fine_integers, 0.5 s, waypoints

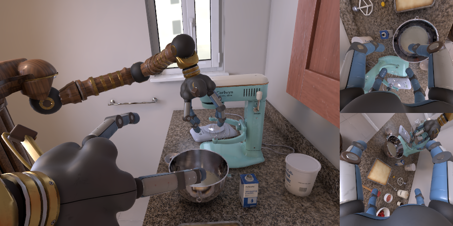R 641 -253 1356, 18 81 -56, 98 -9 18, 195, tips 0 -110 179, 109 0 179, 0 109 179, -109 0 179. L 784 165 1265, 27 -6 -96, -69 -71 -14, 94, tips 0 57 179, 57 0 179, 0 -57 179, -57 0 179. Camera 753 -508 1586, -15 91 -38, 99 12 -10
64079,-25312,135611,-16970,-17048,-10790,19540,0,-10956,17894,10936,2,17900,0,10936,17900,-10936,2,17900,78394,16494,126504,-28375,11732,-4216,9439,0,5719,17899,5680,0,17877,1,-5681,17876,-5681,-1,17876

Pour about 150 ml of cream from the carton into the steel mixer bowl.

64085,-25349,135600,-16958,-17050,-10783,19540,0,-10956,17894,10936,2,17900,0,10936,17900,-10935,2,17900,87073,12835,119720,-27673,13507,-2825,9478,0,5713,17919,5759,1,17909,1,-5761,17908,-5761,-1,17909
